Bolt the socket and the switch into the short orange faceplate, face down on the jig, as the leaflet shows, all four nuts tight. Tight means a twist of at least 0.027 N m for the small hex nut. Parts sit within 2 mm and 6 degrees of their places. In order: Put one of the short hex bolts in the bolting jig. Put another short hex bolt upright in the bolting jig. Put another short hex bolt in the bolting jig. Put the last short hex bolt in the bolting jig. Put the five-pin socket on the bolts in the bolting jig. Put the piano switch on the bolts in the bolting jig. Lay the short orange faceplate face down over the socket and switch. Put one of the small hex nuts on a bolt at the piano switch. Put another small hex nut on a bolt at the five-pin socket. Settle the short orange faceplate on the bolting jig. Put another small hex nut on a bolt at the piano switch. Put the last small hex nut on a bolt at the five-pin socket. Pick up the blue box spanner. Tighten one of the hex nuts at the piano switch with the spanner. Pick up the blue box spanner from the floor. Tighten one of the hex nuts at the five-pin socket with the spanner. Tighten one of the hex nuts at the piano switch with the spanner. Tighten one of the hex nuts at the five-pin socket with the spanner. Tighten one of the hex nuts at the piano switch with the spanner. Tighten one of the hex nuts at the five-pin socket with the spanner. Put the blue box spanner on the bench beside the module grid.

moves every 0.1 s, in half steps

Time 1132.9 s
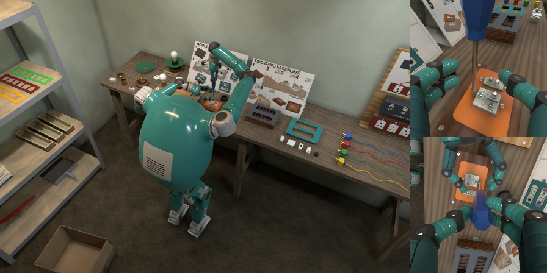C548 R513786634499600501532500595015t500484645i512517646m488516646e557739574 L510817635593534489488500401049t500534645i512468646m488468646e394821607

R499504501500594500500
R499504501500586500500
R500504500499554501500
R500502500500520500500
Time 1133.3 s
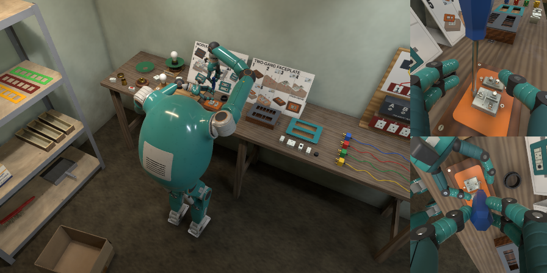C548 R512786634499600501574500567015t500484645i512517646m488516646e556737574 L510817635593534489488500401049t500534645i512468646m488468646e394820607

hold
hold
R499504501500538500500
R499504501499576501500
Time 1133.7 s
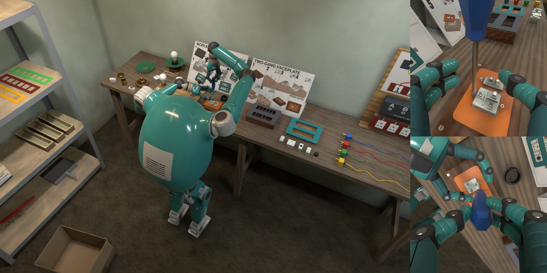C548 R512786634500600501586500551015t500484645i512517646m488516646e556737574 L510817635593534489488500401049t500534645i512468646m488468646e394820607

R499502501499590501500
R500502503500594500500e496492502
R500504503500594500500
R500504503499586501500
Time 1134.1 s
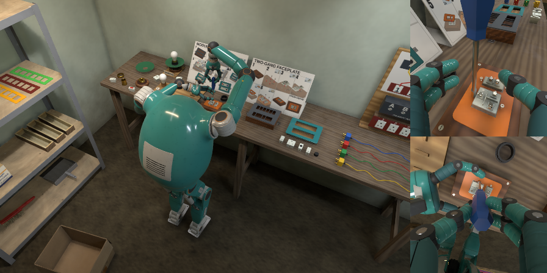C548 R512786634500600500600500493015t500484645i512517646m488516646e555736574 L510817635593534489488500401049t500534645i512468646m488468646e394821607

R500502503499554501500
R500504503500520500500
hold
hold
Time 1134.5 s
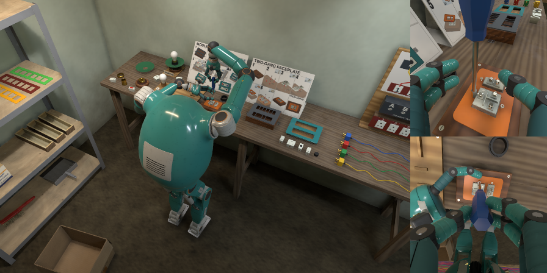C548 R512786635500600500595500468015t500484645i512517646m488516646e555736574 L510817635593534489488500401049t500534645i512468646m488468646e394820607

R500498500
R500494500500492500500
R499494499500452500500e500492497
R500496497500412500500
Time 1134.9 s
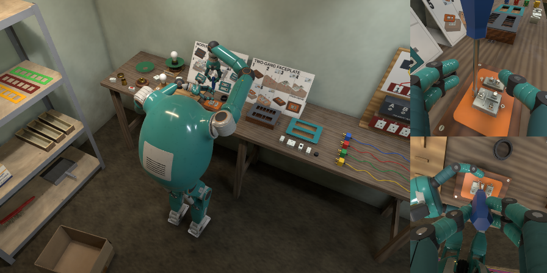C548 R512785635500600500600500492015t500484645i512517646m488516646e555735574 L510817636593534489488500401049t500534645i512468646m488468646e394820607

R500498497501394499500
R501500496501390499500
R503498497500388497500
R504500498499390499500e504504498
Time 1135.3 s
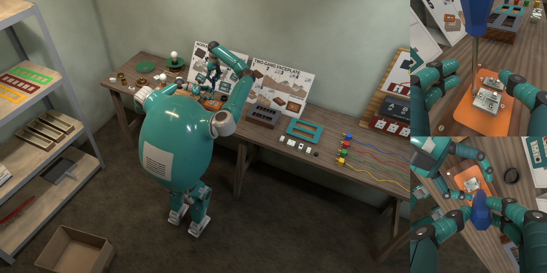C548 R512785634500600501573499568015t500484645i512517646m488516646e556737574 L510817635593534489488500401049t500534645i512468646m488468646e394820607

R501502499500390500500
R503500500500388500500
R503498500500390497500
R503500500500390497500e501502499
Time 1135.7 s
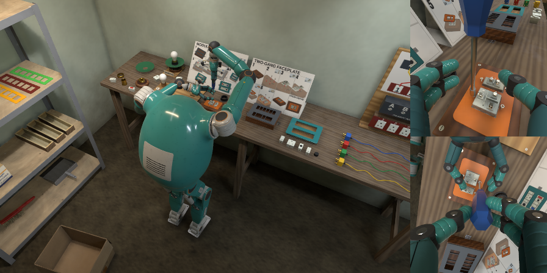C548 R513785634500600501500499600015t500484645i512517646m488516646e557738574 L510817635593534489488500401049t500534645i512468646m488468646e394820607

R503502500500390500500
R504500501500390500500
R503500503499388499500
R500500503500388497500e496500502
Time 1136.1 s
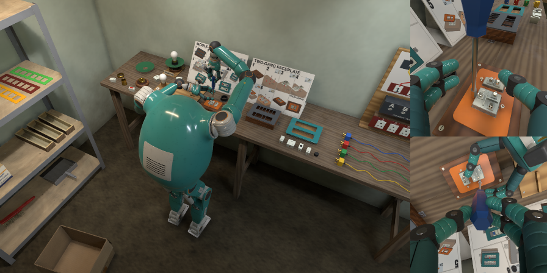C548 R514785634499600500425499567015t500484645i512517646m488516646e557740574 L510817635593534489488500401049t500534645i512468646m488468646e394820607

R500500503501390499500
R502498504500390500500
R502500504499388499500
R499500501501388499500
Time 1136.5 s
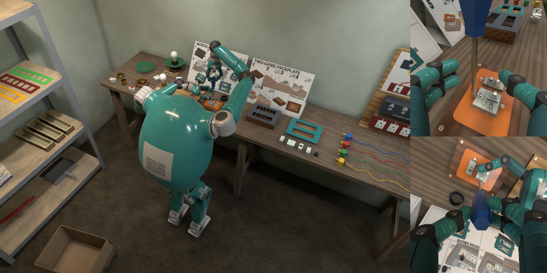C548 R514785635499600500401499490015t500484645i512517646m488516646e556741575 L510817635593534489488500401049t500534645i512468646m488468646e394820607

R499500501501390499500e497498500
R500500503501390499500
R497500503500390500500
R497504503499390499500
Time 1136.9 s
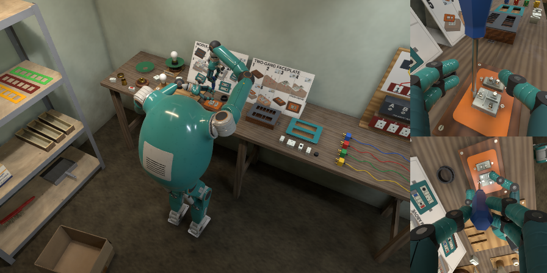C548 R513785635499600499440499420015t500484645i512517646m488516646e555742575 L510817635593534489488500401049t500534645i512468646m488468646e394820606

R496498502500388497500
R496498499501388499500e499496501
R496500499501390499500
R499500499501398499500
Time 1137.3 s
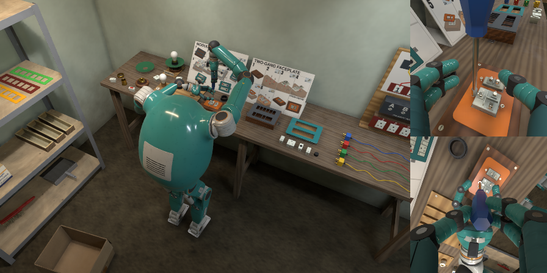C548 R513785635500600500518500402015t500484645i512517646m488516646e555742576 L510817635593534489488500401049t500534645i512468646m488468646e394820607

R497498500500436500500
R500500500499476499500
hold
hold
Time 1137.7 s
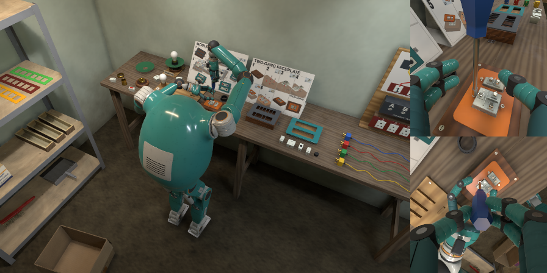C548 R512785635500600499537499407015t500484645i512517646m488516646e554742576 L510817635593534489488500401049t500534645i512468646m488468646e394820607

R499500501501500501500
hold
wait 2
R500502500
R500504500
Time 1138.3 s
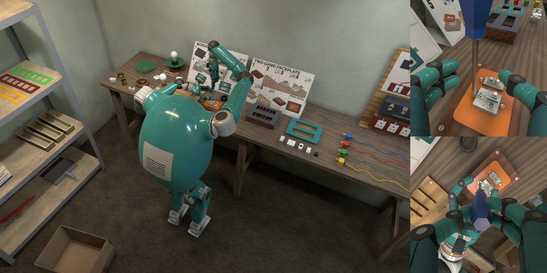C548 R512785636500600500537500407015t500484645i512517646m488516646e554742576 L510817635593534489488500401049t500534645i512468646m488468646e394820607

R500506500
R500504500500508500500
R500502500500542500500
R501502501499576501500e501496499
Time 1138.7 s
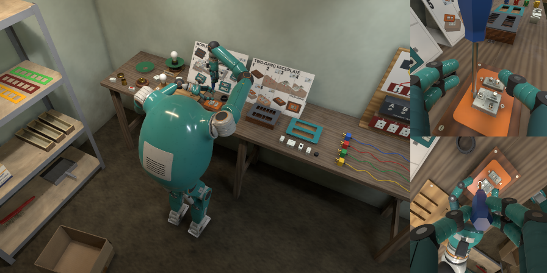C548 R512786636500600500531500405015t500484645i512517646m488516646e554743576 L510817635593534489488500401049t500534645i512468646m488468646e394820607

R503502500500594503500
R503502500501598501500
R503502500500598500500
R503502500499590501500e501496499
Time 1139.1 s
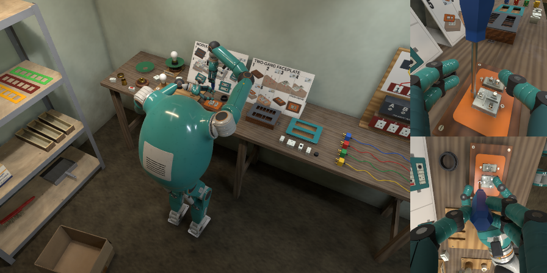C548 R513786636500600500455500411015t500484645i512517646m488516646e555742576 L510817635593534489488500401049t500534645i512468646m488468646e394820607

R500502500499556501500
R500502500500520500500
hold
hold
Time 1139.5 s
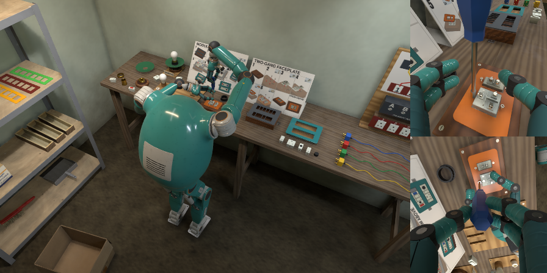C548 R513786636500600500434500425015t500484645i512517646m488516646e555742575 L510817635593534489488500401049t500534645i512468646m488468646e394820607

R501502499500540500500i500488495
R501502499500580503500
R501502499500596503500
R503502497499598501500e503494497
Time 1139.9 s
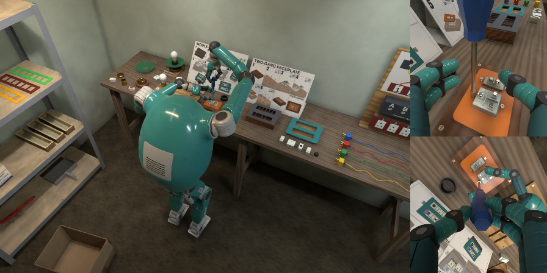C548 R513786635499600500407499464015t500484645i512516646m488516646e556742575 L510817635593534489488500401049t500534645i512468646m488468646e394820607

R501502496499598501500
R500502497500590500500
R500502500500556500500
R500502500500520500500
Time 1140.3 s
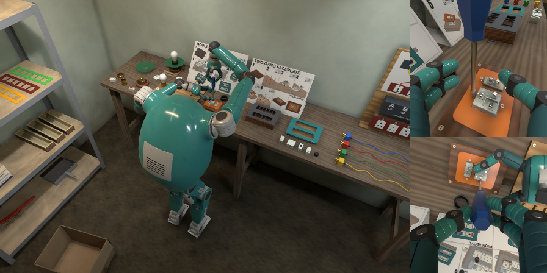C548 R513786635500600500402500521015t500484645i512516646m488516646e556741575 L510817635593534489488500401049t500534645i512468646m488468646e394820607

hold
hold
R500498500
R500496500500492500500
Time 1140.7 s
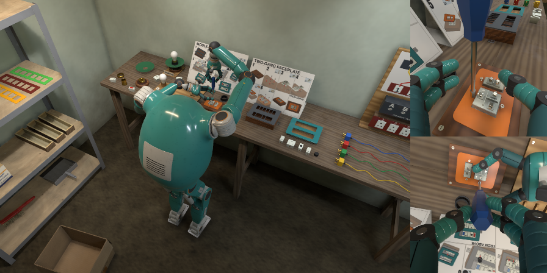C548 R513786635500600500403500525015t500484645i512516646m488516646e556741575 L510817635593534489488500401049t500534645i512468646m488468646e394820607

R500496503500452500500
R500496503500408500500e497496500
R500498503500386500500
R499498504501382499500
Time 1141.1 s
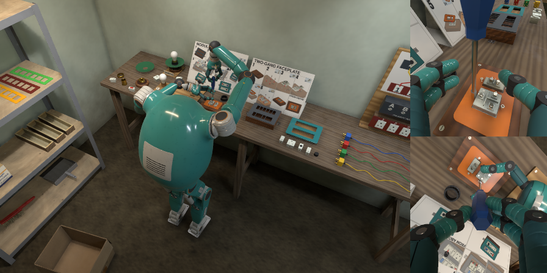C548 R513785635499600500402499479015t500484645i512516646m488516646e556741575 L510817636593534489488500401049t500534645i512468646m488468646e394820607

R497502503501382499500
R497500503501384499500
R496498502500384497500e496496502
R496500502500382497500
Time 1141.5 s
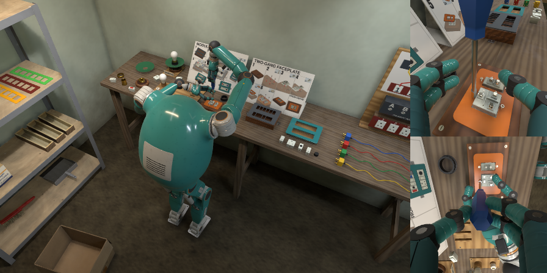C548 R513785636499600500454500411015t500484645i512516646m488516646e555742575 L510817635593534489488500401049t500534645i512468646m488468646e394820607

R496500499500382500500
R496500499500390500500
R499500499501432499500
R500500500500476500500
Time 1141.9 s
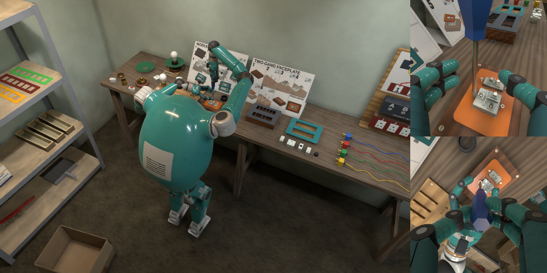C548 R512785636499600500535500406015t500484645i512516646m488516646e554743576 L510817635593534489488500401049t500534645i512468646m488468646e394820607

hold
hold
hold
R500502500
R500504500
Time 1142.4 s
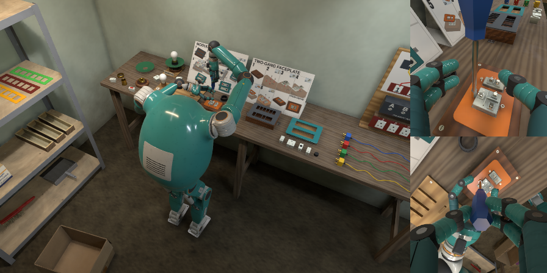C548 R512785636499600500537500407015t500484645i512516646m488516646e554743576 L510817635593534489488500401049t500534645i512468646m488468646e394820607

R500504500500506500500
R501502501500542500500e500492500
R503502503500584500500
R504502501500604500500
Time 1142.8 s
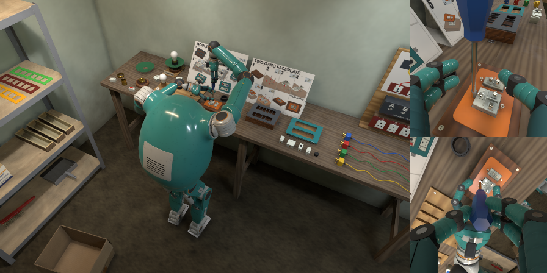C548 R513786636499600500506500400015t500484645i512516646m488516646e555742576 L510817635593534489488500401049t500534645i512468646m488468646e394820607

R504502501499606501500
R506502500499606501500
R504502498500598500500e504494496
R503500500500562500500
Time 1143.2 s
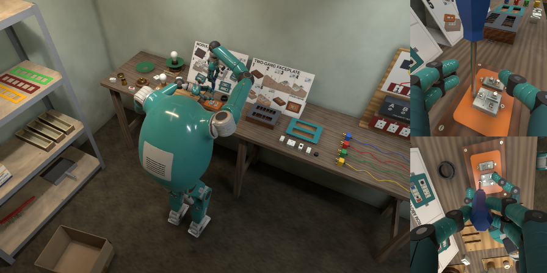C548 R513786636499600500441499419015t500484645i512516646m488516646e555742575 L510817635593534489488500401049t500534645i512468646m488468646e394820607

R500500500500522500500
R500502500500504500500
hold
R500502500500508500500
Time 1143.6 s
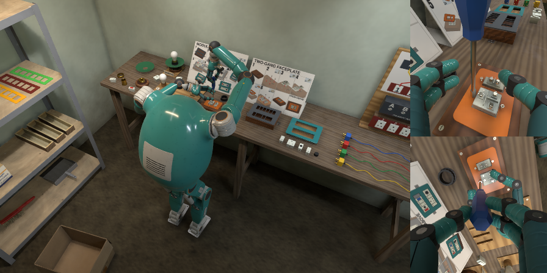C548 R514786636500600500427500432015t500484645i512516646m488516646e555742575 L510817635593534489488500401049t500534645i512468646m488468646e394820607

R501502499499548501500i500489496
R503500497499590501500
R504500496501612501500
R503500497501616501500e507494496
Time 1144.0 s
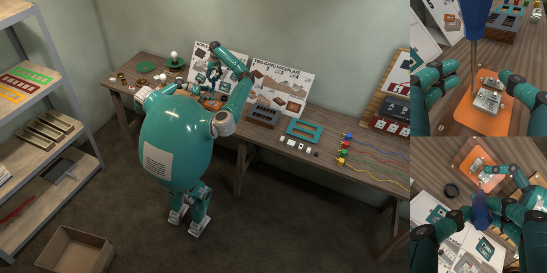C548 R514786635500600500402500482015t500484645i512516646m488516646e556742575 L510817635593534489488500401049t500534645i512468646m488468646e394820607

R501500496499616501500
R501500496499608501500
R500502497500568500500
hold
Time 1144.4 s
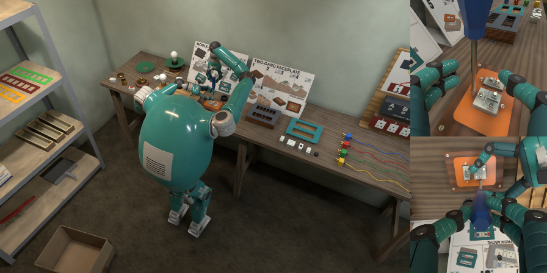C548 R514786635500600500414500551015t500484645i512516646m488516646e557741574 L510817635593534489488500401049t500534645i512468646m488468646e394820607

hold
hold
R500500500
R500498500499500501500
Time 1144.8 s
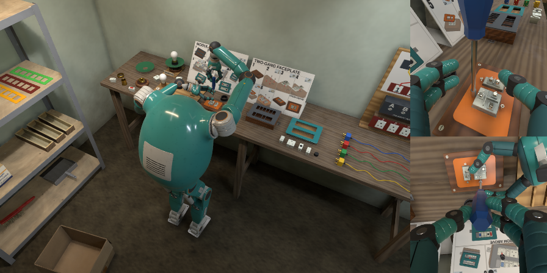C548 R514786634500600500415500552015t500484645i512516646m488516646e557741574 L510817635593534489488500401049t500534645i512468646m488468646e394820606

R500500500
R499502499501508501500
R499502499501542501500e506492497
R500502497500580500500
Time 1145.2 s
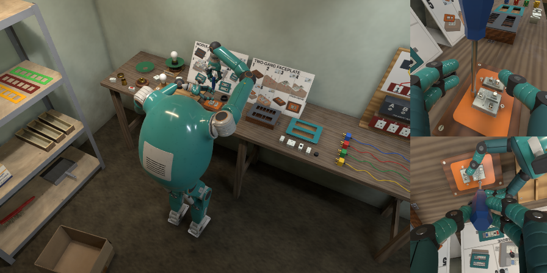C548 R514786634499600500423499563015t500484645i512516646m488516646e557741574 L510817635593534489488500401049t500534645i512468646m488468646e394820607

R498502496499598501500
R497502494499602501500
R497502497499602501500
R496502499500596500500e499492499
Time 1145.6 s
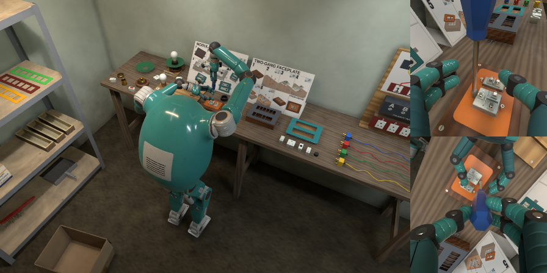C548 R513786633499600500496500600015t500484645i512516646m488516646e557740574 L510817635593534489488500401049t500534645i512468646m488468646e394820607

R497502500500560500500
hold
hold
R500498500500500500500
Lt500496500i500504500m500504500
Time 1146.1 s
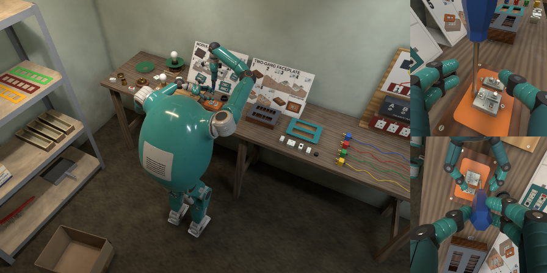C548 R513786633500600500513500599015t500484646i512516646m488516646e557739574 L510817635593534489488500401049t500534645i512468646m488468646e394820607

Lt500495500i500505500m500505500
hold
Lt500495500i500505500m500505500
Lt500495500i500505500m500505500
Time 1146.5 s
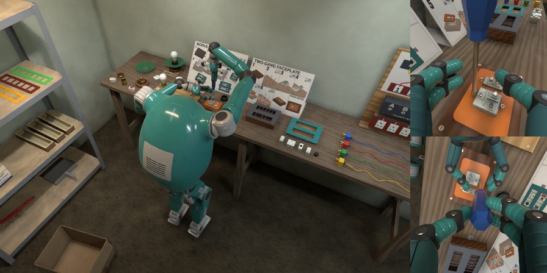C548 R513786633500600500513500599015t500484646i512516646m488516646e557739574 L510817635593534489488500401039t500529645i512472646m488472646e394820607

Lt500495500
Lt500495500i500504500m500505500
Lt500495500i500504500m500504500
Lt500495500i500504500m500504500
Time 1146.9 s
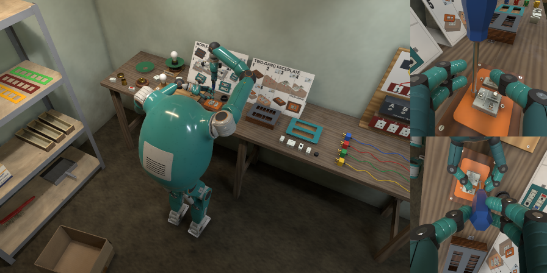C548 R513786633500600500513500599015t500484646i512516646m488516646e557739574 L510817635593534489488500401028t500523645i512477646m488478646e394820607

Lt500495500i500504500m500504500
Lt500495500i500504500m500504500
Lt500495500i500504500m500504500
Lt500495500i500504500m500504500
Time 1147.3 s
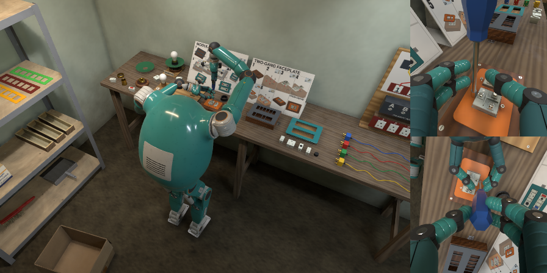C548 R513786633500600500513500599015t500484646i512516646m488516646e557739574 L510817635593534489488500401016t500516645i512482646m488483646e394820607

Lt500495500i500504500m500504500
Lt500495500i500504500m500504500
Lt500495500i500504500m500504500
Lt500495500i500504500m500505500
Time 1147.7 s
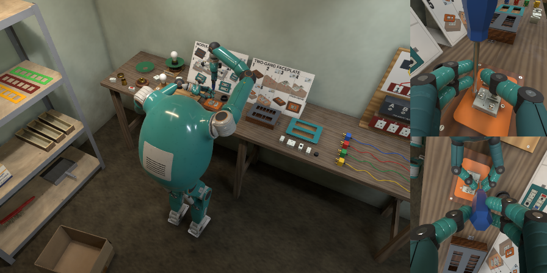C548 R513786633500600500513500599015t500484646i512516646m488516646e557739574 L510817636593534489488500401008t500511645i512486646m488486647e394820607

Lt500495500i500505500m500499500
Lt500499500i500501500m500501500
Lt500498499i500502499m500503499
Lt500496497i500504498m500506498
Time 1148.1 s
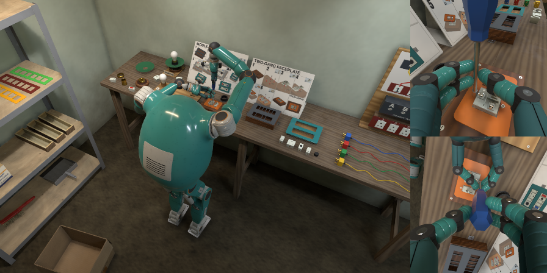C548 R513786633500600500513500599015t500484646i512516646m488516646e557739574 L510817636593534489488500401003t500507645i512487647m488487647e394820607

hold
Lt500495498i500506498m500506498
hold
hold
R499502499500538500500
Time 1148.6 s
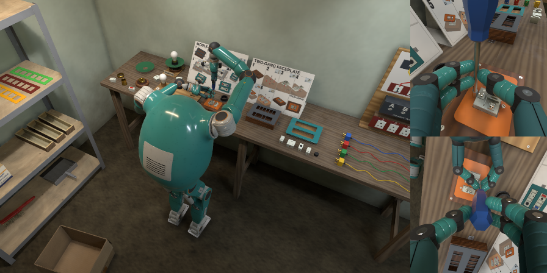C548 R513786633500600500513500599015t500484646i512516646m488516646e557739574 L510817636593534489488500401001t500507645i512488646m488488646e394820607

R497504497500568500500
R499504499500550500500t500512495i500490497 Li500505498
hold
R500502500
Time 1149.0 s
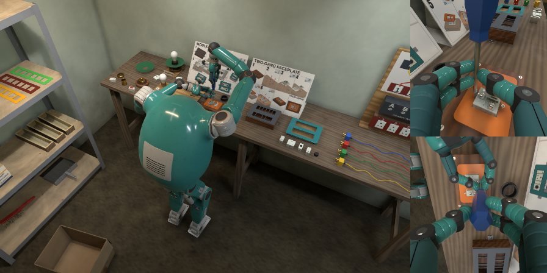C548 R513786633500600500545500589015t500484645i512516646m488516646e557739574 L510817635593534489488500401001t500506645i512488647m488487647e394820607

hold
R500502500500506500500
R499502501501538501500
R497502500500564503500e500494500
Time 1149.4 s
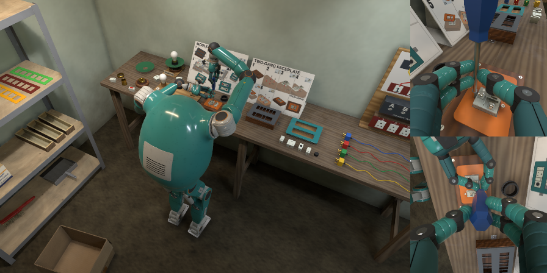C548 R513786633500600500555500583015t500484645i512517646m488516646e557739574 L510817636593534489488500401001t500506645i512488647m488487647e394820607

R497502500499548501500
hold
hold
R500502500500500500500 Lt500497499m500507497
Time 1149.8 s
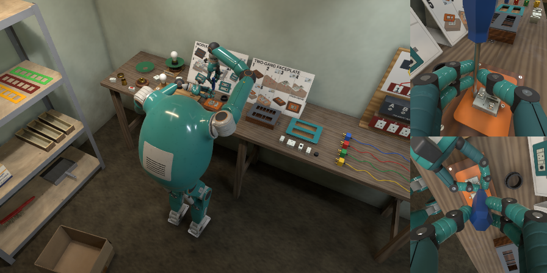C548 R512786633499600500571500570015t500484645i512517646m488516646e557738574 L510817635593534489488500401001t500506644i512488647m488487647e394820607

R500502500500506500500
R499502501500538500500
R499502501500564500500
R499502501500548500500
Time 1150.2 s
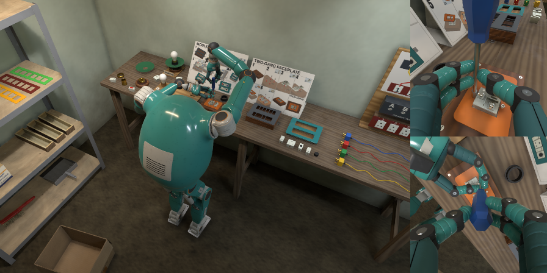C548 R512786633500600500587500550015t500484645i512517646m488516646e557738574 L510817635593534489488500401001t500506645i512489647m488487647e394820607

hold
hold
hold
R499502501500536500500
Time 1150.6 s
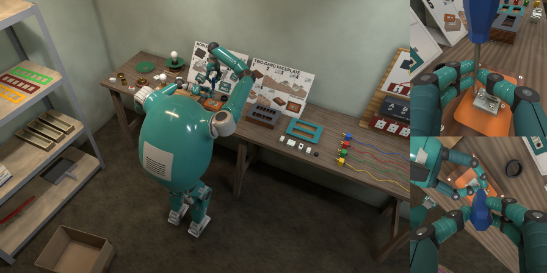C548 R512786634500600500590500543015t500484645i512517646m488516646e556738574 L510817635593534489488500401001t500506645i512489647m488487647e394820607

R497502503499568501500e496490499
R499502501499550501500
R500500500500518500500
R500502500
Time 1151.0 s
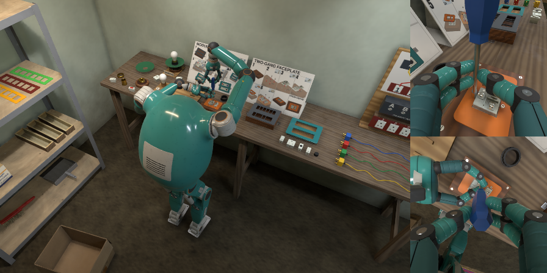C548 R512786634500600500599500511015t500484645i512517646m488516646e556737574 L510817635593534489488500401001t500506645i512489646m488487647e394820607

hold
R500502500500508500500
R499502501500546500500
R499502504500576500500
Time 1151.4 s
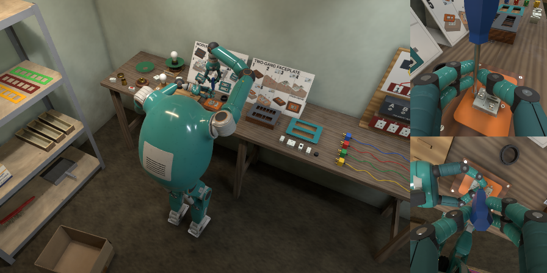C548 R512786634500600500600500497015t500484645i512517646m488516646e556737574 L510817635593534489488500401001t500506645i512489646m488487647e394820607

R499502504500558500500
hold
R500502500500504500500 Li500503499m500508497
hold
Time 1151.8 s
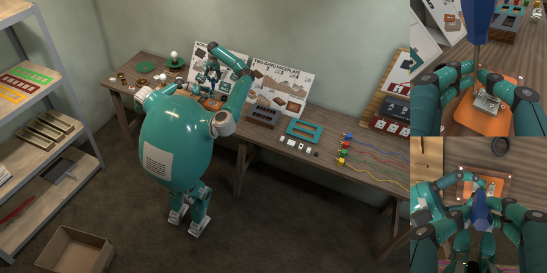C548 R511786634500600500596500472015t500484645i512517646m488516646e555736574 L510817636593534489488500401001t500506645i512489646m488487647e395820607

hold
Lt500498499i500502499m500505498
Lt500499500i500501500m500501500
Lt500501500i500499500m500499500
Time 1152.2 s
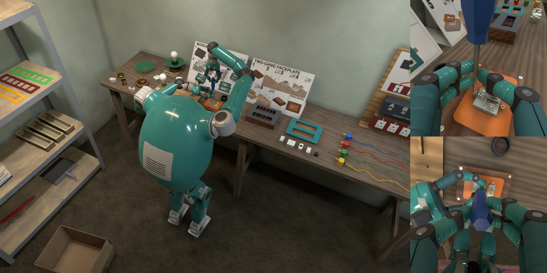C548 R511786634500600500596500472015t500484645i512517646m488516646e555736574 L510817635593534489488500401001t500506645i512489647m488486647e395820607

Lt500503500i500497500m500498500
Lt500504500i500496500m500497500
Lt500509500i500493499m500494499
Lt500517501i500486500m500487500
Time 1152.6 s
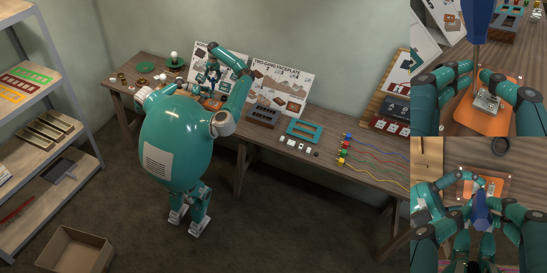C548 R511786634500600500596500472015t500484645i512517646m488516646e555736574 L510817635593534489488500401009t500511645i512485647m488483647e394820607

Lt500523501i500481500m500481500
Li500486500m500487499
Lt500511500i500492500m500493500
Li500497500
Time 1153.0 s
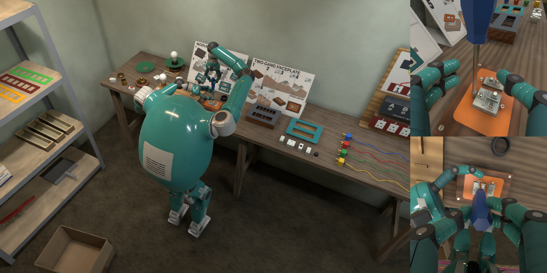C548 R512786634500600500596500472015t500484645i512517646m488516646e555736574 L510817635593534489488500401047t500532646i512468647m488467647e394820607

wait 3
R500500500
R500498500500496500500
R500494500
R499490499500490500500
